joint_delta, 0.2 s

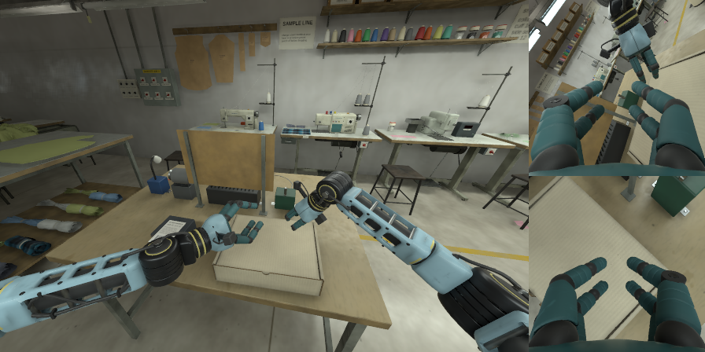R joints 68 29 -57 86 -117 79 -82, 612 -80 157, 39 31 -87, 63 -78 0, 24, tips 18 -20 131, 19 20 131, -19 20 131, -19 -20 131. L joints 66 66 -78 131 -6 -20 112, 514 59 258, 71 -70 -8, -40 -31 -86, 35, tips 19 26 131, 19 -25 131, -19 -25 131, -19 25 131. Torso joints 634. Base. Camera 145 5 582, 88 5 -48, 5 -100 0

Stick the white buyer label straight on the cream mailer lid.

R500500500500500500500501t500500500i500499500m500500500r500501499 L468524569459349614429501t500500500i500499500m500499500r500501500 B500500500
